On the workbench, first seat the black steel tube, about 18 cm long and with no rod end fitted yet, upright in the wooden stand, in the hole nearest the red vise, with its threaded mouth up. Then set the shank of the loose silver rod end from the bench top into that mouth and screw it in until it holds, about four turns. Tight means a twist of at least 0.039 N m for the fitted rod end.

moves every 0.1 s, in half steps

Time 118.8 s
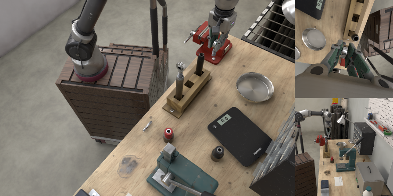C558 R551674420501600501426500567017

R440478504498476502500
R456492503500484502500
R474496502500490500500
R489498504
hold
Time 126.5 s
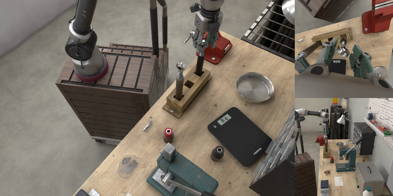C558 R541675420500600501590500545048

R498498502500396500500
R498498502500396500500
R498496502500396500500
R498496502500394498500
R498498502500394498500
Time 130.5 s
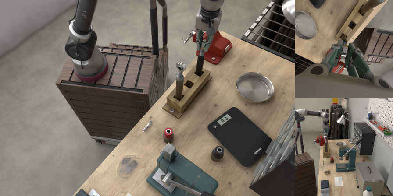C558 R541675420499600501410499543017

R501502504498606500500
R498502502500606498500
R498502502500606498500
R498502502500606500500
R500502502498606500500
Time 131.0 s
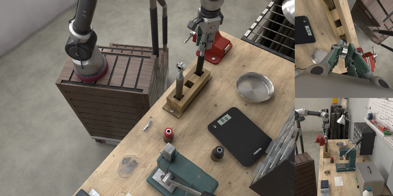C558 R541676420500600501487499599017

R500502502498606498500
R498502502500604498500
R498502502500604498500
R500502502498606500500
R500502502500606500500
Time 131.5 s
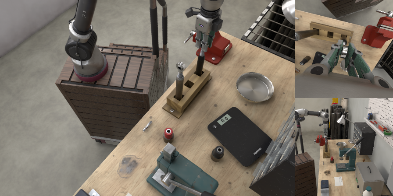C558 R541676420500600501576500565017

R500502502500606500500
R498502502498606498500
R498502502498606500500
R498502500500606500500
R500502500500606500500
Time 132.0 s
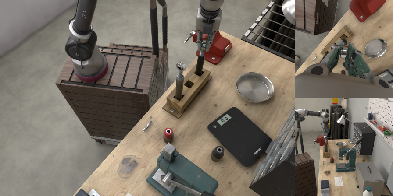C558 R541676420500600501596500472017

R498502502498606500500
R498502502498606500500
R498502502498606500500
R498502502498606500500
R498502502498606500500
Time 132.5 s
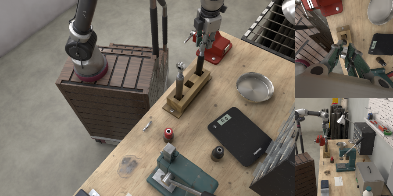C558 R541676420499600500528500404017

R498502502500582500500
R498502502500540500500
R498502502
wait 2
R498502502500500500530
hold
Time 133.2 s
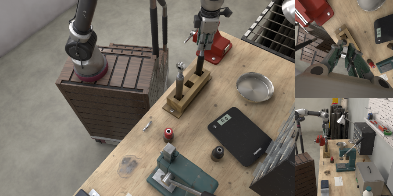C558 R541676420499600500500500400017

hold
hold
hold
hold
R498496502500476498500
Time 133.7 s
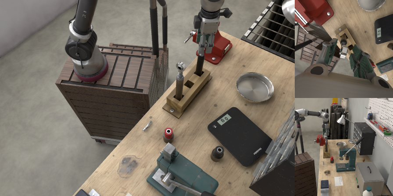C558 R541676420499600500503501400048

R498494502500434498500
R498492502498404500500
R498494502498396500500
R498496502500396500500
R498496502500394500500
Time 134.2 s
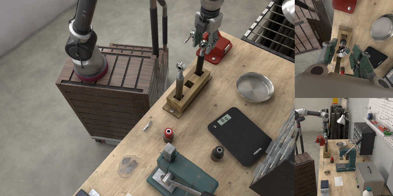C558 R541676420500600500580500440048

R499496504500394500500
R499498504500396500500
R498498502500396500500
R498498502500394500500
R498496502500394500500
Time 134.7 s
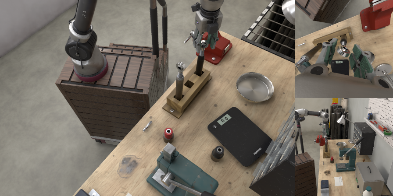C558 R541676420500600500593500536048

R498496502500396500500
R496496503500396500500
R496498503500394500500
R498498502500394500500
R498496502500396500500
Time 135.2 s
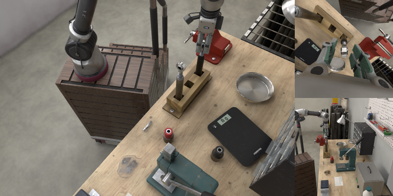C558 R541676420500600501521499598048

R498496502500396498500
R498496502500396498500
R498498502498396500500
R499498504498394500500
R499496504500394500500
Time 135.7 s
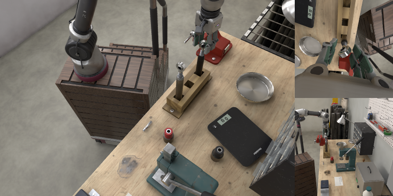C558 R541676420500600501429499571048

R498496502500396500500
R498498502500396500500
R496498503500394500500
R496496503500394500500
R498496502500396500500
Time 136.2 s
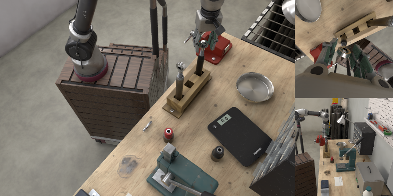C558 R541676420499600501402499479048

R499496504500396500500
R499496504500396500500
R498496502500394500500
R498498502500394500500
R498498502500420500500
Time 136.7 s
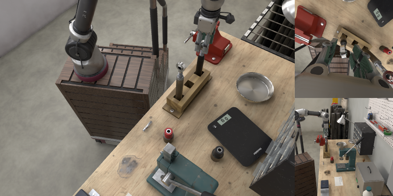C558 R541676420499600500462500407048

R498496502500462498500
hold
R496498503500500500500
R498498502500500500462
R498496502500500500500
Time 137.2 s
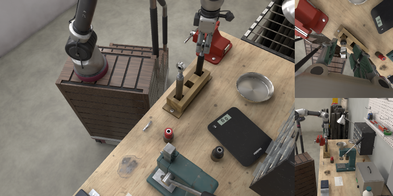C558 R541676420500600500472500404048

hold
hold
hold
hold
hold
hold
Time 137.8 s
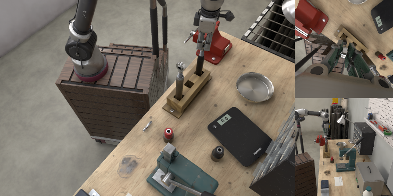C558 R541676420500600500471500404017

R499500504500524500500
R499500504500566500500
R498502502500596500500
R498504502500604500500
R498504502500606500500
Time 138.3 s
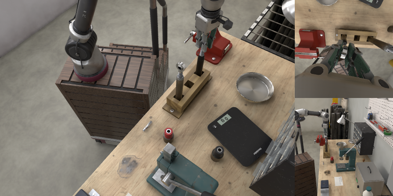C558 R541676420499600500415500447017

R497504505500606500500
R497504505500606500500
R499504504500606500500
R499504504500606500500
R499504504500608500500
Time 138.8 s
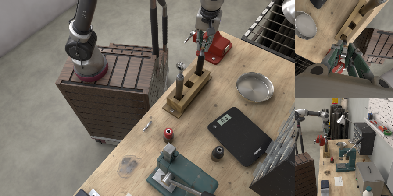C558 R541676420499600500409499542017

R498504502502608500500
R498504502502606500500
R499504504500606500500
R499504504500606500500
R501504504500606498500
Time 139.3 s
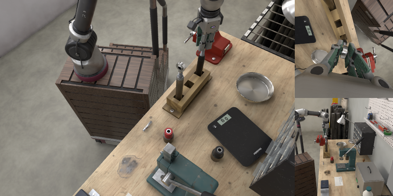C558 R541676420500600500486500599017

R500504502500606498500
R500504502500606498500
R500504502500606498500
R500504502500606498500
R500504502500606498500
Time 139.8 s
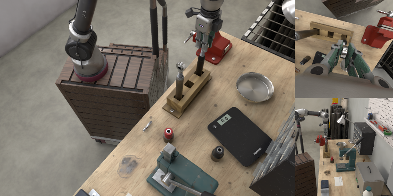C558 R541676420500600500576500565017

R498504502500608498500
R498504502500608498500
R500504502500606500500
R500504502500606500500
R498504502500606500500
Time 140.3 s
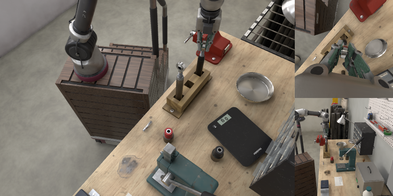C558 R541676420500600500596500472017

R498504502500606498500
R498504502500606500500
R498504502500606500500
R498504502500606500500
R498504502500606500500
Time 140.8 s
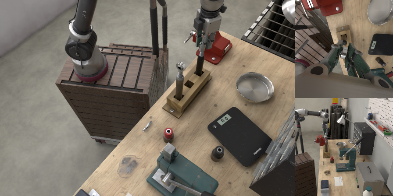C558 R541676420500600500529500404017

R498504502500584500500
R498504502500542500500
hold
hold
R499504504500500500530
hold
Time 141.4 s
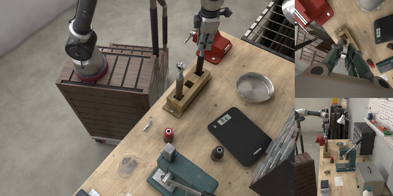C558 R541676420500600500501500400017

hold
hold
hold
R498498502
hold
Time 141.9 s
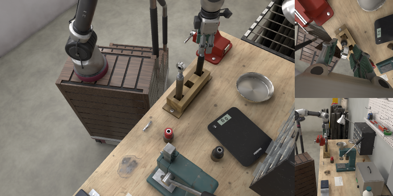C558 R541677420499600500501500400048

hold
R498496502500492500500
R498496502500456500500
R498494502500416500500
R498494502500398500500
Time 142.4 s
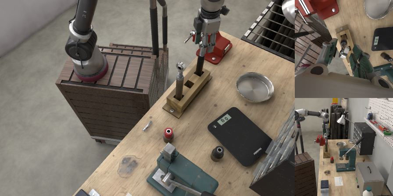C558 R541676420499600500533501406047

R496494503500396498500
R496496503500396498500
R498496502500394500500
R499498504498394500500
R499498504500396500500
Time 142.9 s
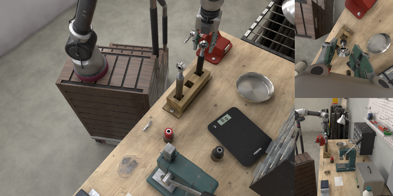C558 R541676420500600500597500477048

R498496502500396500500
R498498502500394500500
R498496502500394500500
R498496502500396500500
R498498502500396500500
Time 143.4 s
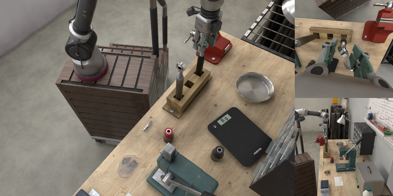C558 R541676420500600501573499569047

R498498502498396500500
R498496502498396500500
R499496504500394500500
R498496502500394500500
R498496502500396500500
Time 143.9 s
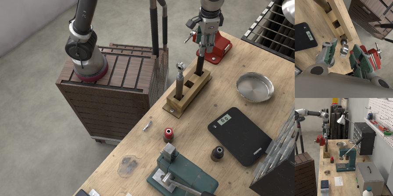C558 R541676420500600500481500598048

R496496503500396500500
R496498503500394500500
R498498502500394500500
R499498504500396500500
R499496504500396500500
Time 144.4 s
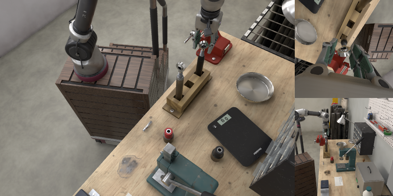C558 R541676420499600500407499538048

R498496502500394500500
R498496502500394500500
R498496502500396500500
R498496502500396500500
R498498502500396500500
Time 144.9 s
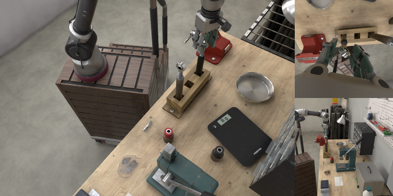C558 R541676420499600500418499443047

R496498503500396500500
R496498503500402500500
R498496502500438500500
hold
hold
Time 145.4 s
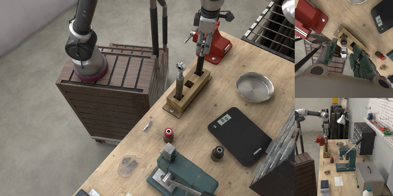C558 R541676420499600500471500404047

R499498504500500500462
hold
R498496502
hold
hold
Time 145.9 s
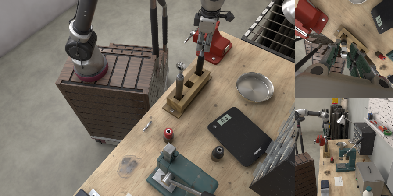C558 R541676420499600500471500404019

hold
R498498502500508500500
R498500502500544500500
R498500502500584498500
R499502504500602498500
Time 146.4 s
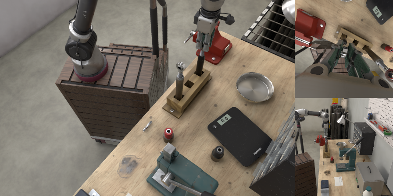C558 R541676420499600500442500418017

R499502504500606500500
R498502502500606500500
R498502502500606498500
R498502502500606498500
R500502502500606498500
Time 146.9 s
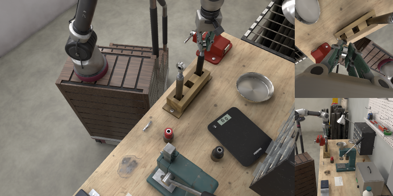C558 R541676420499600501400499504017

R500502502500606498500
R498502502500606498500
R498502502500606498500
R500502502500608498500
R500502502500608500500
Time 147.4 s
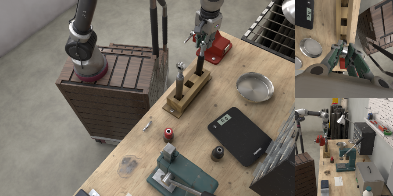C558 R541676420499600501449499586017

R500502502498606498500
R498502502498606498500
R498502500498606498500
R500502500498606500500
R500502502498606500500
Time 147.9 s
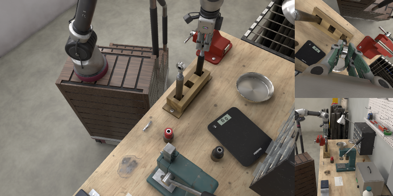C558 R541676420500600501545499590017

R498502502498606500500
R498502502498606500500
R498502500498606500500
R498502500498606500500
R498502502498606500500
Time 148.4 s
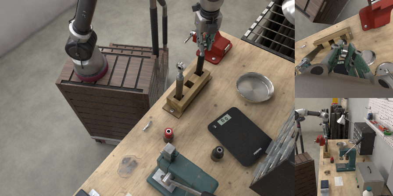C558 R541676420500600501599500511017

R498502502498606500500
R498502502498606500500
R498502500500608500500
R498502502500608500500
R498502502500606500500
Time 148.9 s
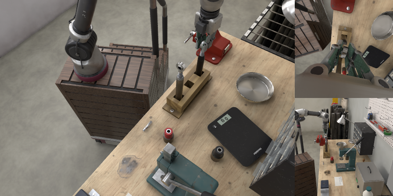C558 R541676420500600500563500422017

R498502502500606500500
R498502502500598500500
R498502502500562500500
hold
R498502502500504500500
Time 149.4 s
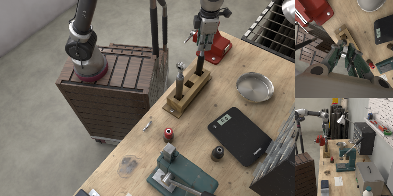C558 R541676420500600500501500400017

hold
R498502502500500500530
hold
hold
hold
hold
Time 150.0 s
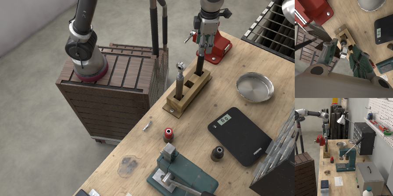C558 R541677420500600500501500400048

hold
R499496504500494500500
R499496504500456500500
R498494502500418500500
R498494502500400500500
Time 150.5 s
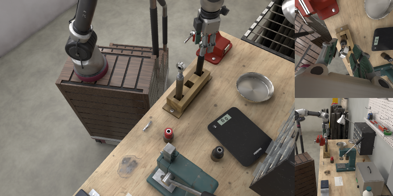C558 R541677420500600500532500405048

R498494502500396500500
R498496502500396500500
R498496502500398500500
R498498502500398498500
R498498502500396498500
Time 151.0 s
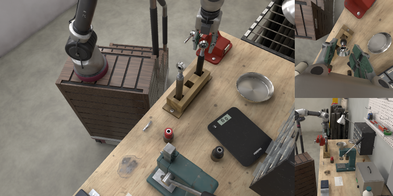C558 R541676420500600500597500474048

R496496503500396500500
R499496504498396500500
R498498502498398500500
R498498502500398500500
R498498502500396500500
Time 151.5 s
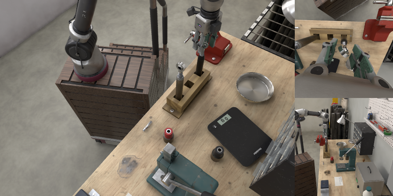C558 R541676420500600500575500566048

R499496504500396500500
R497496505500396500500
R498496502500404500500
R498496502500440500500
R498498502
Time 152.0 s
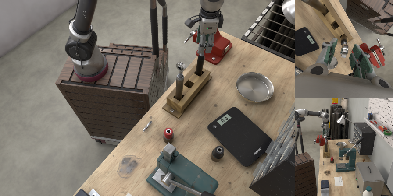C558 R541676420500600501500499600047

hold
R498496502498500500462
hold
hold
hold
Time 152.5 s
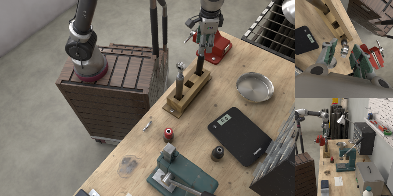C558 R541676420500600500499500600047

hold
hold
hold
hold
R498498502500508500500
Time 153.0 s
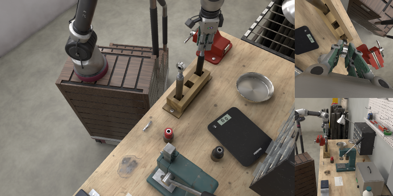C558 R541676420500600500499500600017

R498500502500544498500
R498502502500582498500
R498502502500600500500
R498502502500602500500
R498502502500602498500
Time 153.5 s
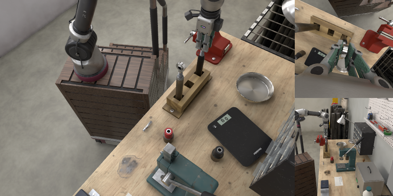C558 R541676420500600500564500577017

R498502502500604498500
R498502502500604498500
R498502502500604498500
R498502502500604498500
R500502502500604498500
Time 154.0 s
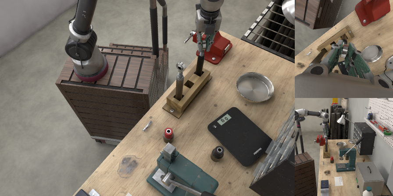C558 R541676420500600500600500491017

R500502502500604498500
R498504502500602500500
R499504504500590500500
R499506504498576500500
R498508502498570500500
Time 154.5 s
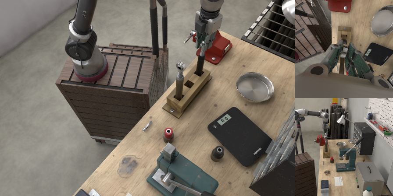C558 R541676420500600500558500418017

R498510500500570500500
R498510502500572500500
R499510504500566500500
R498510502500542500500
hold
